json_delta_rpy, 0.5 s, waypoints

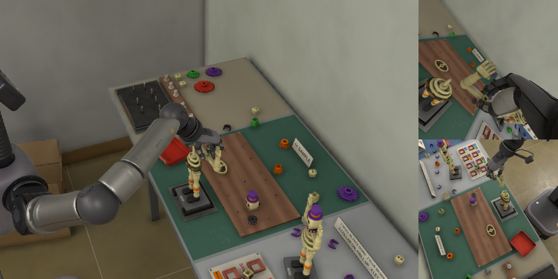R 530 -253 237, 0 0 -100, 98 -19 0, 10, tips 13 28 104, 20 49 105, 5 51 105, -9 35 48. Base. Camera -83 -1155 1245, 43 62 -66, 83 -56 1

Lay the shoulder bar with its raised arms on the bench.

{"arm": {"position": {"x": -0.4, "y": -72.1, "z": -120.0}, "rotation": {"roll": -0.1, "pitch": 0.2, "yaw": 0.0}, "grip": 0.00, "thumb": {"thumb_x": 1.0, "thumb_y": 12.9, "thumb_z": -4.0}, "index": {"index_x": -1.3, "index_y": -6.3, "index_z": -2.0}, "middle": {"middle_x": 0.0, "middle_y": -6.0, "middle_z": -2.1}, "ring": {"ring_x": 0.0, "ring_y": 1.0, "ring_z": -1.0}}, "base": {"forward": 0.2, "left": -0.3, "turn_left": 0.0}}
